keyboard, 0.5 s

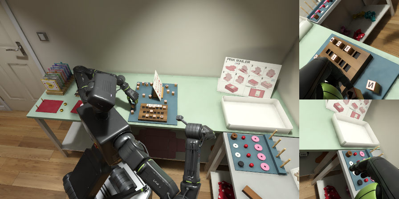R 242 815 493, 0 100 0, 78 0 62, 96, tips 15 -12 123, 21 106 124, 4 106 125, -13 107 122, -28 104 102. L -152 1030 945, -2 100 0, -88 -1 48, 7, tips 15 -30 124, 16 -60 125, 7 -44 68, -10 -40 60, -21 -39 54. Base. Camera 1107, -2 72 70, 100 2 0

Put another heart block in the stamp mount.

R> d1 f1 L> d81 r9 s33 k2 q20 j5 x7 middle 0 -1 -4 ring 0 -1 -2 little 0 -1 -2
